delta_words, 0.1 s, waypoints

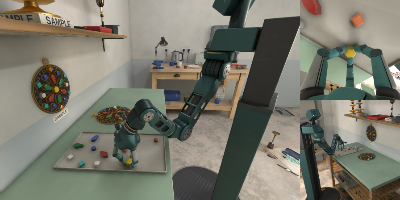R -88 456 416, 0 100 0, 99 0 10, 26, tips 0 -20 152, 18 11 152, -19 11 152. Base. Camera 478, 0 40 92, 100 0 0

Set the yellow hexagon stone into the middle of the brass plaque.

R left 3 up 15 away 7 tipaway 0 close 14t500505498i494496498m505497498 B500500500
